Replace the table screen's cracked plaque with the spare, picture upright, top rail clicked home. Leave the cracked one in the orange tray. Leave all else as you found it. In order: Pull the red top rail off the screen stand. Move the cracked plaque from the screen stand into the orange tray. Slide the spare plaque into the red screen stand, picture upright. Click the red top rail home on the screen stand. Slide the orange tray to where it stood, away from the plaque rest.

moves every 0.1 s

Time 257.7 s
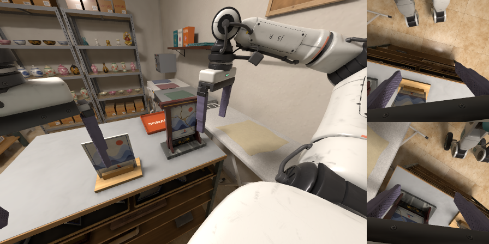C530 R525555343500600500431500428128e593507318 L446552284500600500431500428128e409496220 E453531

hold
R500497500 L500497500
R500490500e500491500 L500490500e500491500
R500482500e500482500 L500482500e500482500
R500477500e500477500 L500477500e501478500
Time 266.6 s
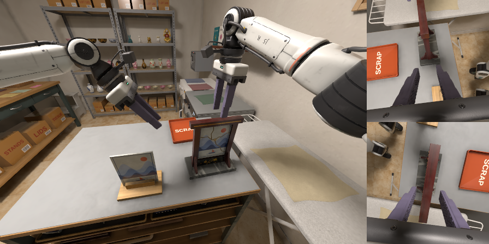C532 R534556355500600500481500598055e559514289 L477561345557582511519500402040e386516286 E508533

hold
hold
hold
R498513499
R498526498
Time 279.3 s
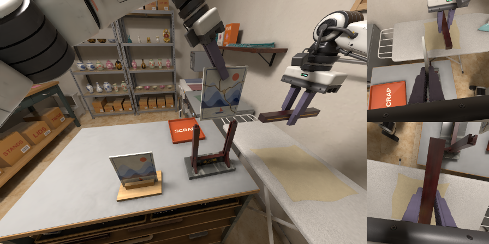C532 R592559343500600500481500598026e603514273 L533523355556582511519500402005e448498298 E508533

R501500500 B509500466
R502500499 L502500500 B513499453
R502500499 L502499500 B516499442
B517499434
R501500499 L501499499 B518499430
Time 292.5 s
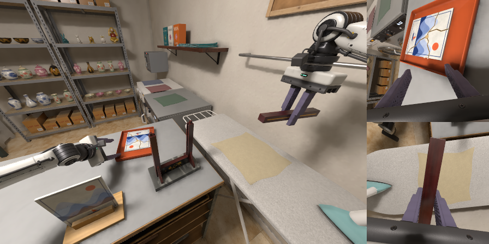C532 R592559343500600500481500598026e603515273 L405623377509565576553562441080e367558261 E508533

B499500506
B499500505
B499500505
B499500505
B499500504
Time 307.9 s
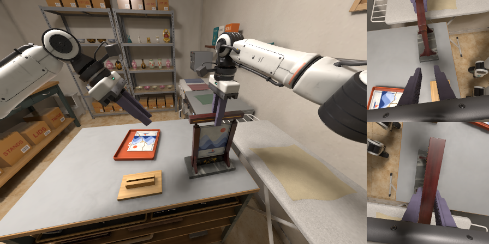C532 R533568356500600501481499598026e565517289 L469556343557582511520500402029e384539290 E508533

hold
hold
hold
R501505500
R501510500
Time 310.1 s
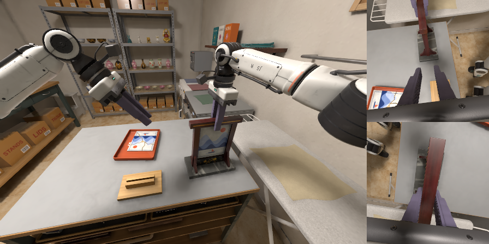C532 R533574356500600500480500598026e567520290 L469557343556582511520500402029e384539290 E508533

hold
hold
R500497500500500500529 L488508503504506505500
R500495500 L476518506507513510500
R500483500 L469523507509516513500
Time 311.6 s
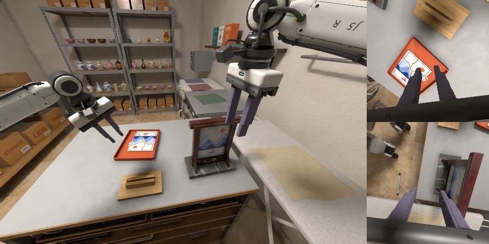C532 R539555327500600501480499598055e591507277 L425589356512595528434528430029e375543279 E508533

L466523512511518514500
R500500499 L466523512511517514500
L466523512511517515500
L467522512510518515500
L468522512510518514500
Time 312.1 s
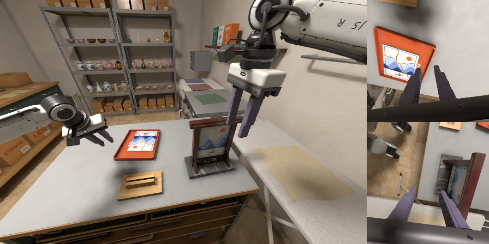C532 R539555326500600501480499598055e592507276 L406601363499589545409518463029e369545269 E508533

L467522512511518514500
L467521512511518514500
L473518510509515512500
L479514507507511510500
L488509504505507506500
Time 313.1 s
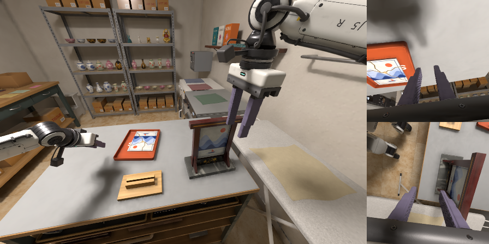C532 R539555326500600501480499598055e592507276 L392611369495579562400500493029e365546259 E508533

B521500486
B533499478
L502503503 B536499476
R501501501 B528500482
R499499498 L499499498
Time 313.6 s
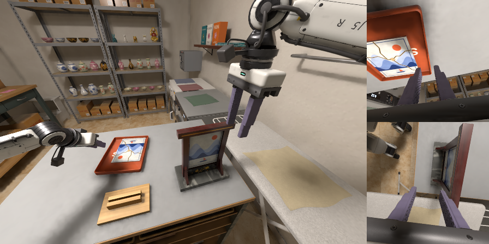C533 R539555326500600500480500598055e591506275 L392612368495579561400500492029e364546258 E508533

hold
hold
hold
hold
hold
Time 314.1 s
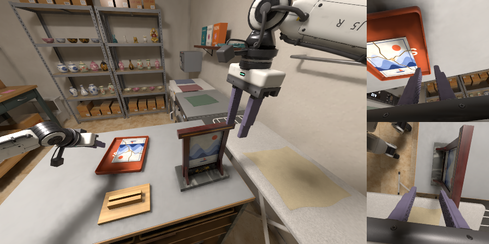C532 R539555326500600500480500598055e592507276 L392612369495579561400500492029e365546259 E508533

hold
L500510500
L500520500
L500524500
L500524500
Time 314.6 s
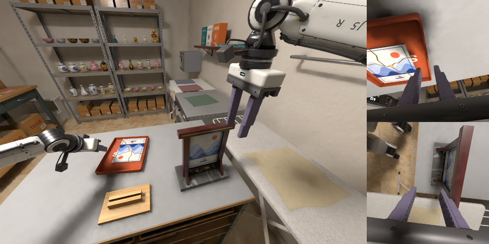C532 R539555326500600501480499598055e592507276 L392620369495579561400500492029e365547260 E508533

L501523501
L500523501
L500522500
L500518500
L501511500
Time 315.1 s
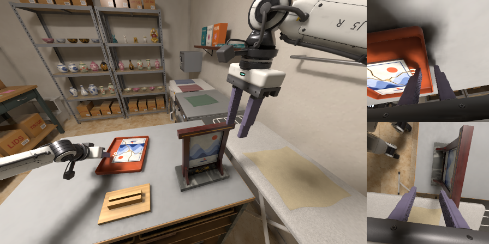C532 R539555326500600501480499598055e592507276 L392631369495579561400500493029e367551263 E508533

hold
hold
L499499500500500500497
hold
L500500500
L500500500500500500497
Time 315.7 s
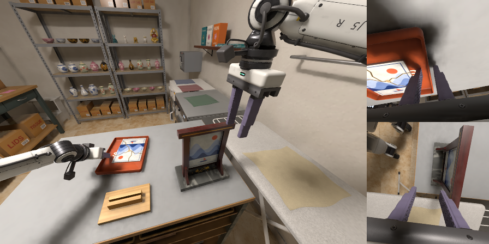C532 R539555326500600501480499598055e592507276 L392631369495579562400500492026e367551263 E508533

hold
L500500500500500500497
hold
L500500500500500500497
hold
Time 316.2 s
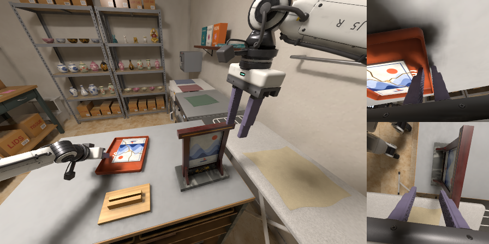C532 R539555326500600501480499598055e592507276 L392631369495579561400500493017e367551263 E508533

L500500500500500500497
hold
L500500500500500500497
hold
L500500500500500500497
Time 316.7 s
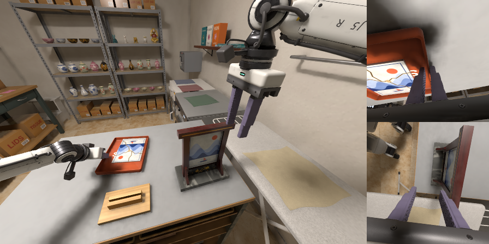C532 R539555326500600501480499598055e592507276 L392631369495579561400500493011e367551263 E508533

hold
hold
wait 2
L513500506500499500500
L525500513500498500503
L533499518500498500497
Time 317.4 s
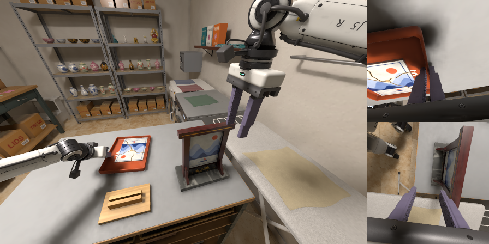C532 R539555326500600501480499598055e592507276 L397632371494579561400500491007e369554267 E508533

L534499519500497500500
L535499518501497499497
L535499518501498499500e519510525
L535499519500498500503e521508526
L536499519500498500500e523509525
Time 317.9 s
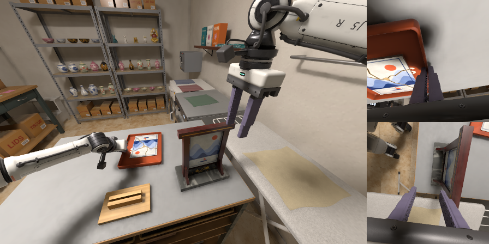C532 R539555326500600501480499598055e592507276 L415631381491579561401500486005e379560280 E508533

L535499518501497500500e525508525
L535499518e526507524
L534499519500498500500e528508522
L534499519500497500500e531508522
L535498518501497499500e531505521
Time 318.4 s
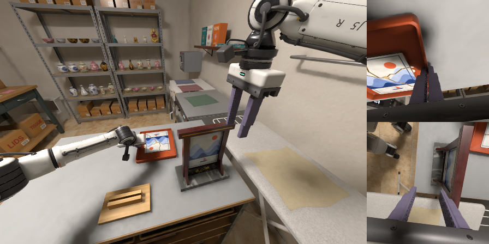C532 R539555326500600501480499598055e592507276 L433632390488579560402499480004e394564293 E508533

L534498518501497499500
L534499518501498500500
L533499518501498500500
L530499516500498500500
L526499513500498500500
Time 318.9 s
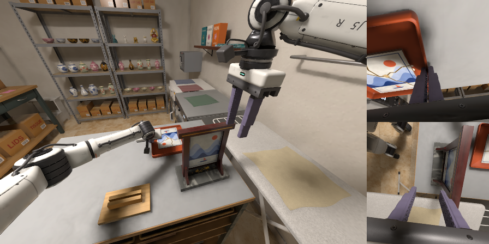C532 R539555326500600501480499598055e592507276 L450631400485579560403500476004e413566302 E508533

L523499511500498500500
L521499511501498500500
L519499511
L517499509500499500500
L510500505
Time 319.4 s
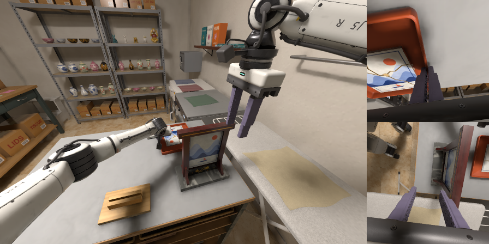C532 R539555326500600501480499598055e592507276 L461631405483579559404500473004e428566306 E508533

L504500502
L500500500
hold
L500500500501500500520
hold
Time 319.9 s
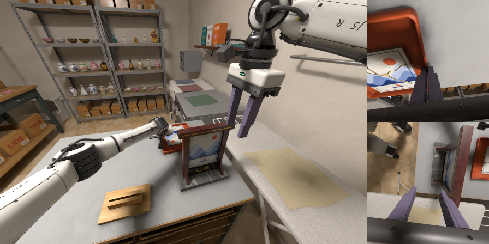C532 R539555326500600500480499598055e592507276 L462631406483579559404500472004e430566306 E508533

L500500500500500500500
hold
hold
hold
L499498500
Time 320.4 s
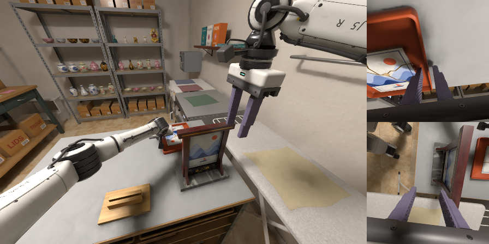C532 R539555326500600500480499598055e592507276 L462631406483579559404500472024e430566306 E508533

L499487500
L499473500500500500516
L497462497e485482503
L492458494
L482462488
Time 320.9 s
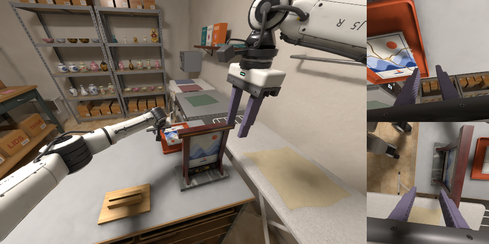C532 R539555326500600500480500598055e592507276 L460615404483578560404500473040e423559307 E508533

L474468482
L469472479
L468474478
L468476478
L469478479
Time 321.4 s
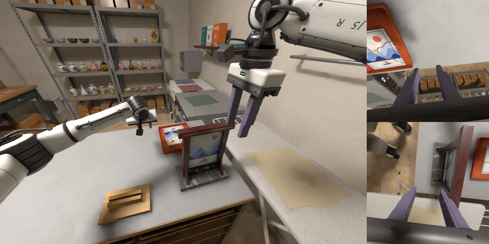C532 R539555326500600500480500598055e592507276 L444599393483578560404500473040e402554301 E508533

L474482483e474490486
L482487488e482490490
L491494494
L497499498
L500500500
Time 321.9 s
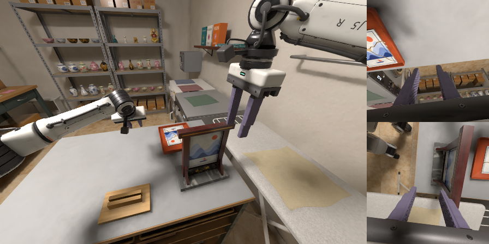C532 R539555326500600500480500598055e592507276 L436593388483579560404500473040e393551296 E508533

hold
hold
hold
hold
hold
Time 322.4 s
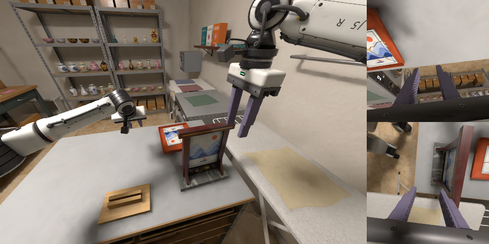C532 R539555326500600501480499598055e592507276 L436593388483579559404500472040e394551296 E508533

hold
hold
hold
hold
hold
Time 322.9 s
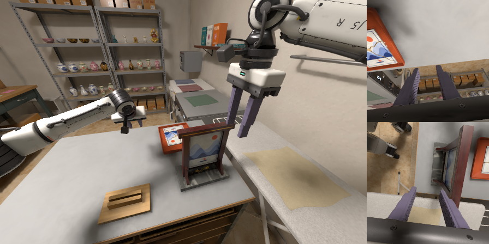C532 R539555326500600501480499598055e592507276 L436593388483579559404500472040e394551296 E508533

done
